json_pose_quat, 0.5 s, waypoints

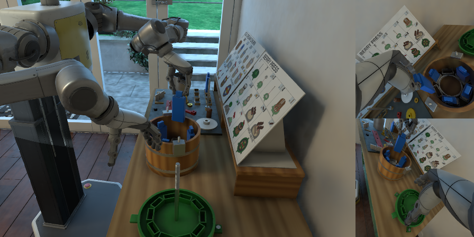R 461 -409 1055, 0 0 -100, 68 73 0, 104, tips 9 -10 133, 25 112 135, 6 113 135, -11 113 131. L 533 -41 1068, 0 0 -100, -99 15 0, 11, tips 15 -31 134, 17 -68 135, 7 -49 68, -11 -46 61. Base. Camera 653 -925 1463, -12 86 -50, 99 15 2
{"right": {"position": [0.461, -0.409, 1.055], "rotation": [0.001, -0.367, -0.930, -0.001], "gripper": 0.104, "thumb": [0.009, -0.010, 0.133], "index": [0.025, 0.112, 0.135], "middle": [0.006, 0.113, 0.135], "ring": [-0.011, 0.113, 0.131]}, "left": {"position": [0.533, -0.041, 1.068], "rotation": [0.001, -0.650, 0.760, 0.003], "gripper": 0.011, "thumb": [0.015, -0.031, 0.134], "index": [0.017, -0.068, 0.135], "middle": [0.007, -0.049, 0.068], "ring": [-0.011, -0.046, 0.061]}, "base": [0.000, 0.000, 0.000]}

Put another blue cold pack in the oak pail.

{"right": {"middle": [0.007, 0.113, 0.135]}, "left": {"position": [0.533, -0.040, 0.993], "rotation": [0.001, -0.652, 0.758, 0.003], "gripper": 0.000, "thumb": [0.016, -0.042, 0.131], "index": [0.018, -0.059, 0.133]}}
